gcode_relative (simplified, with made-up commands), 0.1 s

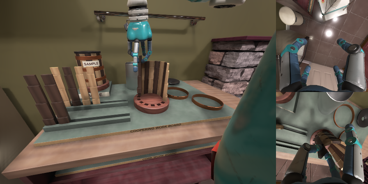R 404 -356 205, 12 -22 -97, -87 -49 0, 2, tips 0 -8 120, 79 0 121, 0 8 120, -76 0 121. L 313 359 282, 1 -1 -100, -89 -46 0, 102, tips 0 58 123, 58 0 123, 0 -58 123, -58 0 123. Base. Head -46 26. Camera 140 -66 255, 62 -65 -43, -72 -69 0

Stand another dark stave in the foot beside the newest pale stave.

T1 G91 G1 X0.7 Y0.4 Z-1.8 A0.2 B-0.5 C-0.3 S0.0
T2 G91 G1 X0.0 Y0.0 Z0.0 A0.0 B0.0 C0.0 S102.3
